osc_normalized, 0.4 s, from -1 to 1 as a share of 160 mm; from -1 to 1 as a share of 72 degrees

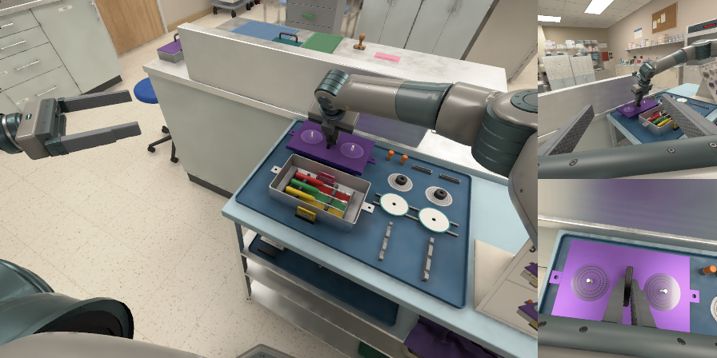R 796 38 67, 44 -8 -89, -18 -98 0, 12. L 449 437 306, 72 -69 -7, -69 -72 5, 128. Base. Camera 130 29 600, 62 21 -76, 32 -95 0

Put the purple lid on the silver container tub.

[-0.476, -0.002, 0.266, 0.000, 0.000, 0.000, 1.00, -0.002, 0.000, 0.001, 0.000, 0.000, 0.000, -1.00, 0.000, 0.000, 0.000]
